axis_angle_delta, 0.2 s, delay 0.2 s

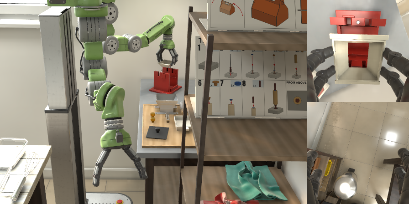R 238 -771 215, 13 -48 -87, -96 -29 1, 126, tips 18 -74 147, 18 74 147, -18 74 147, -18 -74 147. L 428 523 187, 0 0 -100, -86 52 0, 74, tips 18 46 147, 18 -44 146, -18 -44 146, -18 45 146. Base. Camera 329 -1690 869, 1 92 -40, 100 0 2

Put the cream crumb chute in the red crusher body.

right position: 0.0 0.0 0.0; rotation: 1.00 0.03 0.09 0.1; index: 0.0 0.0 0.0; middle: 0.0 0.0 0.0; ring: 0.0 0.0 0.0
left position: -0.1 -0.9 -2.7; rotation: 0.77 -0.64 0.01 0.5; gripper: 5.8; thumb: 0.0 -2.0 -0.3; index: 0.0 3.6 -0.8; middle: 0.0 3.6 -0.8; ring: 0.0 -4.0 -0.9
base: 0.0 0.0 0.0
